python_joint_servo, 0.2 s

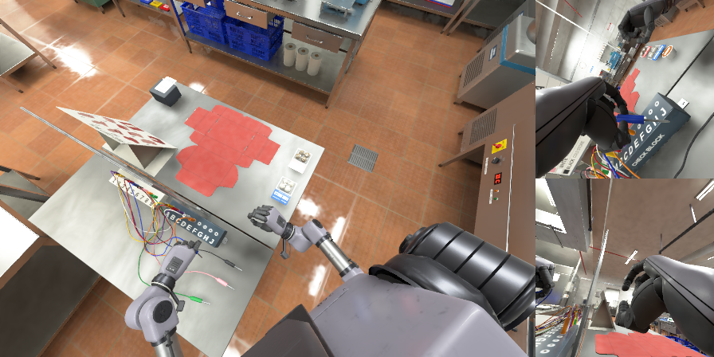R joints -33 -3 106 137 -45 -119, 333 -34 175, 73 63 -28, 44 -10 89, 8, tips 15 30 108, 22 63 109, 5 43 74, -11 40 66, -27 38 60. L joints -23 18 129 55 -58 -71, 370 199 148, 47 -13 -87, -31 90 -30, 0, tips 13 -35 108, 22 -56 109, 5 -45 62, -12 -43 56, -28 -40 51. Torso joints 577. Base. Head -34 69. Camera 206 -32 861, 30 -20 -93, -57 -82 0
right.servo_j([-0.573, -0.061, 1.842, 2.397, -0.787, -2.069])
right.gripper.move(0.008)
right.move_thumb(0.015, 0.030, 0.108)
right.move_index(0.022, 0.063, 0.109)
right.move_middle(0.005, 0.043, 0.074)
right.move_ring(-0.011, 0.040, 0.066)
right.move_little(-0.027, 0.038, 0.060)
left.servo_j([-0.409, 0.322, 2.254, 0.964, -1.005, -1.239])
left.gripper.move(0.000)
left.move_thumb(0.013, -0.035, 0.108)
left.move_index(0.022, -0.056, 0.109)
left.move_middle(0.005, -0.045, 0.062)
left.move_ring(-0.012, -0.043, 0.056)
left.move_little(-0.028, -0.040, 0.051)
torso.move(0.577)
base.move(0.000, 0.000, 0.000)
head.move(-0.601, 1.201)

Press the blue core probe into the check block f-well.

right.servo_j([-0.573, -0.061, 1.842, 2.395, -0.788, -2.068])
right.move_ring(-0.012, 0.041, 0.066)
right.move_little(-0.027, 0.038, 0.059)
left.servo_j([-0.370, 0.274, 2.204, 1.039, -0.921, -1.515])
left.move_thumb(0.018, -0.052, 0.099)
left.move_index(0.021, -0.041, 0.099)
left.move_middle(0.005, -0.045, 0.063)
left.move_little(-0.027, -0.040, 0.051)
